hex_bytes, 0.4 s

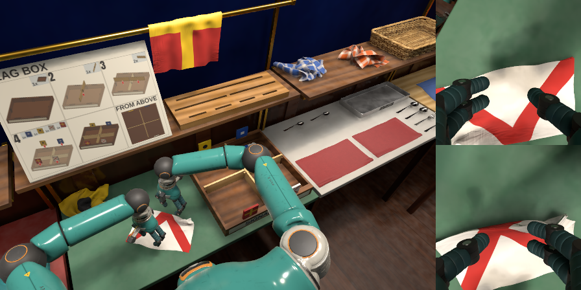R -164 939 581, -1 100 -1, 90 1 -44, 42, tips 0 -30 145, 12 29 147, -12 29 147. L -226 940 459, 1 100 1, -90 0 44, 42, tips 0 30 146, 12 -29 146, -12 -29 146. Base. Camera 1795, 1 71 70, 100 -2 0

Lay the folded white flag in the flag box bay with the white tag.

78F76A943800800590AAE80080080080080080080080080072B77B9457F47ED584AA8800800800800800800800800800800800800
